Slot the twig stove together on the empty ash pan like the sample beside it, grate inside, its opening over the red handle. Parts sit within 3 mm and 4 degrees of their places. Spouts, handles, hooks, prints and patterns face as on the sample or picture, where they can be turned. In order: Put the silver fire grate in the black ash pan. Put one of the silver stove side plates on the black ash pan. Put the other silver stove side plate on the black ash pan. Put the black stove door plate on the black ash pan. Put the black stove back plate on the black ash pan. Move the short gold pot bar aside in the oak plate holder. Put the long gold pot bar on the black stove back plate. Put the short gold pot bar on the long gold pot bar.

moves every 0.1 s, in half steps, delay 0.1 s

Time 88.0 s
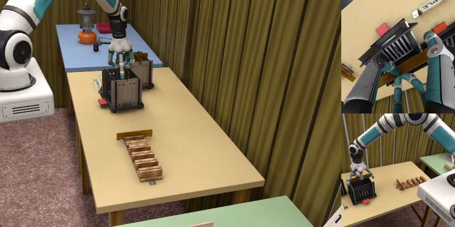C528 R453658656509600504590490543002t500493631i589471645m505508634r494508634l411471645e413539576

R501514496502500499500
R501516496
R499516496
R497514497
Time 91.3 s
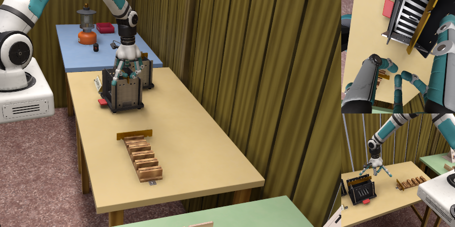C528 R465657622505600498598495479013t500486633i612464630m509512632r491512633l388463629e419526560

R523516434498536501500
R523518436498538501500
R523520436498538501500
R523522436498536501500
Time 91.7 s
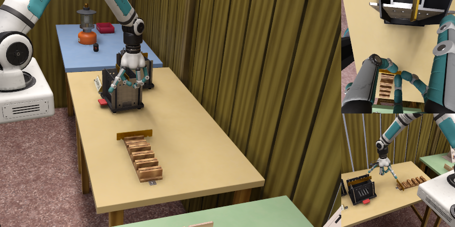C528 R470661608502600495587496452013t500486633i612464630m509512632r491512633l388463629e424526556

R522524438498536501500
R520528439497538503500
R519530441498538501500
R518534443496536501500
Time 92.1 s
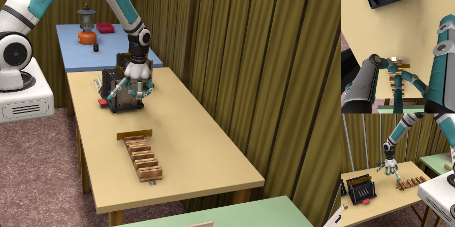C528 R475667595498600493570496429013t500486633i612464630m509512632r491512633l388463629e429527552

R518538445496536501500
R519540447498536501500
R516544452498536501500
R514546460496534501500
